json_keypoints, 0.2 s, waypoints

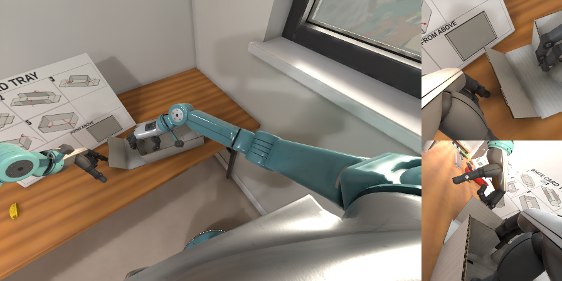R 541 94 29, 9 34 -94, 25 90 35, 59, tips 15 12 124, 21 85 126, 4 87 125. L 497 239 37, -26 -41 -88, -94 -12 33, 68, tips 15 10 124, 15 -103 125, 6 -43 75. Base. Camera 152 -26 527, 53 -21 -82, -37 -93 0
{"right": {"points": [529.8, 53.6, 141.9, 530.7, 58.5, 15.7, 550.4, 129.5, 43.1], "thumb": [14.9, 12.3, 124.0], "index": [20.8, 85.3, 125.6], "middle": [4.2, 86.5, 125.3]}, "left": {"points": [528.0, 288.2, 142.1, 456.3, 234.1, 51.4, 538.2, 244.8, 22.4], "thumb": [15.1, 9.6, 123.8], "index": [15.3, -102.8, 124.7], "middle": [6.2, -43.2, 74.7]}, "base": [0.0, 0.0, 0.000]}

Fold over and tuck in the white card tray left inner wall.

{"right": {"points": [529.6, 50.4, 132.6, 530.0, 55.1, 6.5, 549.8, 125.6, 33.3], "thumb": [15.0, 12.4, 124.7], "index": [20.8, 80.8, 125.6], "middle": [4.0, 83.8, 125.3]}, "left": {"points": [528.5, 287.6, 142.2, 457.3, 233.7, 51.1, 538.5, 244.4, 22.6], "thumb": [15.0, 9.4, 123.8], "index": [15.3, -102.8, 124.8], "middle": [6.2, -43.2, 74.8]}, "base": [-0.1, -0.1, 0.000]}
